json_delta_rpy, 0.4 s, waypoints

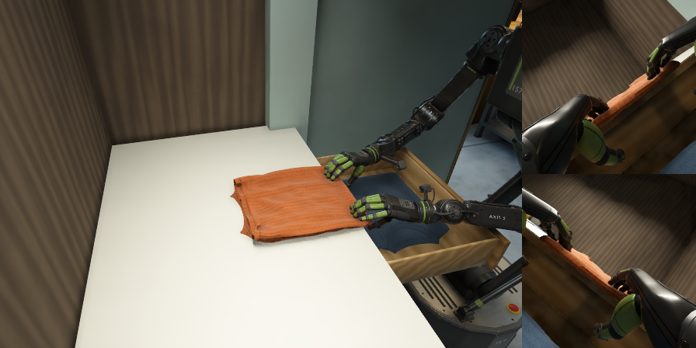R 611 -88 109, 71 24 -67, 63 20 75, 79, tips 15 3 124, 21 96 125, 4 97 125, -13 94 122, -27 92 108. L 612 84 112, 71 -23 -66, -63 20 -75, 73, tips 15 -5 124, 21 -93 125, 4 -93 125, -12 -91 121, -27 -85 110. Base. Camera 1062 719 800, -19 -78 -59, -97 24 -1

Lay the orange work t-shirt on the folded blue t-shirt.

{"right": {"position": {"x": 4.4, "y": 0.8, "z": 2.7}, "rotation": {"roll": -0.1, "pitch": 0.4, "yaw": 0.0}, "grip": 0.74, "thumb": {"thumb_x": -1.0, "thumb_y": 6.8, "thumb_z": 0.0}, "index": {"index_x": 0.0, "index_y": -1.1, "index_z": 0.2}, "middle": {"middle_x": 0.0, "middle_y": 0.0, "middle_z": 1.0}, "ring": {"ring_x": 0.0, "ring_y": -5.8, "ring_z": -0.1}, "little": {"little_x": 0.1, "little_y": -9.2, "little_z": 0.7}}, "left": {"position": {"x": 3.5, "y": -0.9, "z": 1.3}, "rotation": {"roll": 0.1, "pitch": 0.5, "yaw": 0.1}, "grip": 0.60, "thumb": {"thumb_x": 0.0, "thumb_y": -9.1, "thumb_z": 0.0}, "index": {"index_x": 0.0, "index_y": 7.3, "index_z": -0.1}, "middle": {"middle_x": 0.0, "middle_y": 6.3, "middle_z": 0.0}, "ring": {"ring_x": 0.0, "ring_y": 7.6, "ring_z": 0.0}, "little": {"little_x": -0.7, "little_y": -1.2, "little_z": -0.9}}}
